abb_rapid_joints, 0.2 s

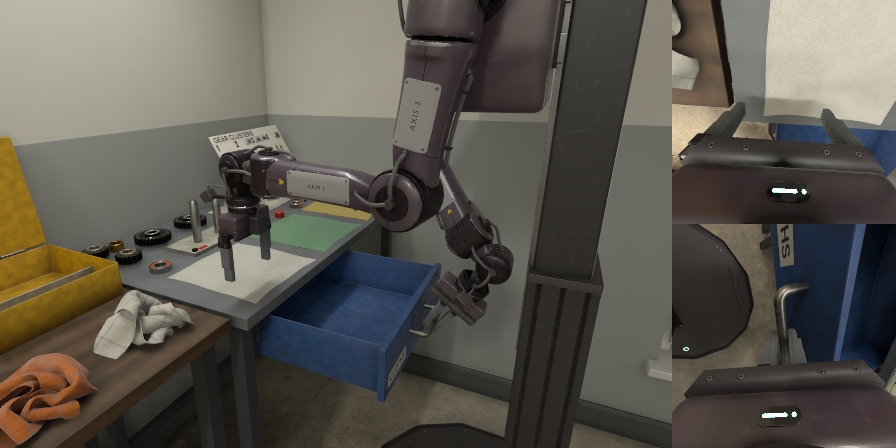R joints 34 -6 -147 79 -35 -82 90, 127 -23 711, 57 0 -82, 82 1 57, 12. L joints 6 -1 -8 89 2 -94 6, 480 169 867, 0 0 -100, 0 -100 0, 110. Torso joints 866. Base. Camera -65 814 1237, 44 -84 -32, -89 -46 -1
T_ROB_R: MoveAbsJ [33.5,-6.5,-146.9,78.7,-34.9,-81.9,90.5], vmax, fine, tool0;
T_ROB_R: g_MoveTo 11.7;
T_ROB_L: MoveAbsJ [5.7,-0.7,-8.4,88.7,2.2,-94.3,6.3], vmax, fine, tool0;
T_ROB_L: g_MoveTo 110.0;
Set_torso [865.8];
Set_base [0.0,0.0,0.0];

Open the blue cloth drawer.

T_ROB_R: MoveAbsJ [32.9,-6.6,-146.8,79.1,-34.8,-82.2,90.6], vmax, fine, tool0;
T_ROB_R: g_MoveTo 0.0;
T_ROB_L: MoveAbsJ [5.5,-0.7,-8.4,88.8,2.2,-94.3,6.3], vmax, fine, tool0;
Set_base [0.2,0.0,0.0];
